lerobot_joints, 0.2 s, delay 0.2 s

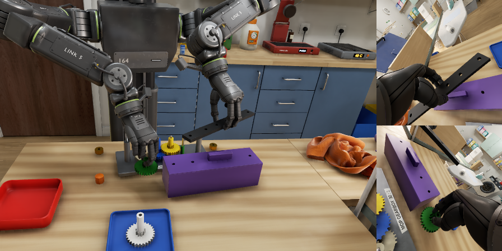R joints 106 32 -121 103 62 -43 65, 561 -69 82, 0 0 -100, 92 40 0, 6, tips 13 29 104, 21 46 106, 5 48 105, -8 34 48, -18 34 44. L joints 121 24 -123 99 76 -70 99, 581 112 177, 0 0 -100, -92 -39 0, 23, tips 12 -22 104, 19 -58 105, 6 -58 105, -9 -36 47, -18 -35 43. Torso joints 714. Base. Camera 1121 -181 481, -83 32 -47, 32 94 7
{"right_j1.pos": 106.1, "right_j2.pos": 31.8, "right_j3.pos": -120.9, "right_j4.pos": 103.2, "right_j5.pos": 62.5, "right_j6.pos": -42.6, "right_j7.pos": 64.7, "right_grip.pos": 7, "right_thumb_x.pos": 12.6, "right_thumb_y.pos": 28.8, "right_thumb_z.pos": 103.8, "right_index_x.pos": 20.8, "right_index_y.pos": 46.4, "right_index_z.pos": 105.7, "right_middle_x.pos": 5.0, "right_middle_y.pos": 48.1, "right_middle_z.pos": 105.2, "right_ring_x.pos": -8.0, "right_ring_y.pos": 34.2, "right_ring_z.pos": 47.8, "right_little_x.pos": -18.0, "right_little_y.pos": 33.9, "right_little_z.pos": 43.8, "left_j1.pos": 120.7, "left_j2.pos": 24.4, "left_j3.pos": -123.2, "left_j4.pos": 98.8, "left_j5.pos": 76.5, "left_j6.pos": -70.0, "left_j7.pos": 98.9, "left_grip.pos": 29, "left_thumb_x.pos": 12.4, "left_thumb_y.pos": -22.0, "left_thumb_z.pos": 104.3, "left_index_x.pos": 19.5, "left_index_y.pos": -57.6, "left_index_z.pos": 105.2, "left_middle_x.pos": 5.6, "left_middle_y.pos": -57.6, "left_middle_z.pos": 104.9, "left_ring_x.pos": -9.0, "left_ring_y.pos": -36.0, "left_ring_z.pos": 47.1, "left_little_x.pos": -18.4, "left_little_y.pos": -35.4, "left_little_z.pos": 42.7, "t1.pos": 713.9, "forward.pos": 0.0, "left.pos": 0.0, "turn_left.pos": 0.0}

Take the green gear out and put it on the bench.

{"right_j1.pos": 98.6, "right_j2.pos": 31.1, "right_j3.pos": -121.2, "right_j4.pos": 100.2, "right_j5.pos": 53.4, "right_j6.pos": -40.5, "right_j7.pos": 68.7, "right_grip.pos": 0, "right_thumb_x.pos": 12.6, "right_thumb_y.pos": 29.8, "right_thumb_z.pos": 103.3, "right_index_x.pos": 20.3, "right_index_y.pos": 46.0, "right_index_z.pos": 105.2, "right_middle_x.pos": 5.0, "right_middle_y.pos": 47.6, "right_middle_z.pos": 104.7, "right_ring_x.pos": -8.0, "right_ring_y.pos": 35.2, "right_ring_z.pos": 47.8, "right_little_x.pos": -18.0, "right_little_y.pos": 34.9, "right_little_z.pos": 43.3, "left_j1.pos": 120.8, "left_j2.pos": 24.4, "left_j3.pos": -123.2, "left_j4.pos": 98.9, "left_j5.pos": 76.5, "left_j6.pos": -70.0, "left_j7.pos": 98.9, "left_grip.pos": 10, "left_thumb_x.pos": 14.3, "left_thumb_y.pos": -39.9, "left_thumb_z.pos": 99.3, "left_index_x.pos": 19.2, "left_index_y.pos": -48.2, "left_index_z.pos": 102.3, "left_middle_x.pos": 4.7, "left_middle_y.pos": -49.6, "left_middle_z.pos": 102.3, "left_ring_x.pos": -9.1, "left_ring_y.pos": -36.2, "left_ring_z.pos": 46.7, "left_little_x.pos": -18.0, "left_little_y.pos": -35.4, "left_little_z.pos": 42.8, "t1.pos": 714.0, "forward.pos": -0.1, "left.pos": 0.0, "turn_left.pos": 0.0}
